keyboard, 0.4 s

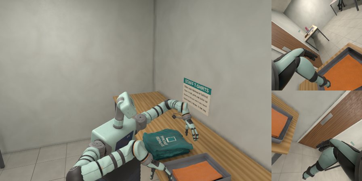R 114 698 728, 13 99 -4, 95 -14 -27, 79, tips 12 -6 104, 18 85 105, 3 85 105. L 359 674 1062, 5 99 -12, -39 13 91, 75, tips 12 4 105, 18 -84 106, 4 -83 106. Base. Camera 960, 0 31 95, 100 1 0

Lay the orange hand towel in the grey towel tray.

R> a9 r1 s13 q1 L> a9 r5 s3 q1 z4 thumb 0 2 0 index 0 -2 0 middle 0 -2 0
